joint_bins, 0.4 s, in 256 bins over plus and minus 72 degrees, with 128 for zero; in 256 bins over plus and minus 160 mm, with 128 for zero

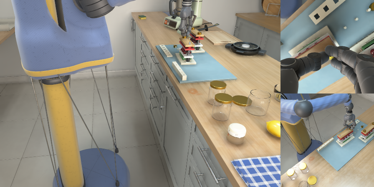R joints 112 15 -112 102 -69 16 144, 733 46 1090, 2 0 -100, 84 54 2, 0, tips 0 -7 171, 15 4 171, -15 18 177. Torso joints 777. Base. Camera -205 -1273 1518, 37 79 -48, 91 -42 0

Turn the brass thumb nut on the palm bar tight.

126 128 131 127 124 127 157 0 128 128 128 128 127 128 128 128 128 128 128 128 128
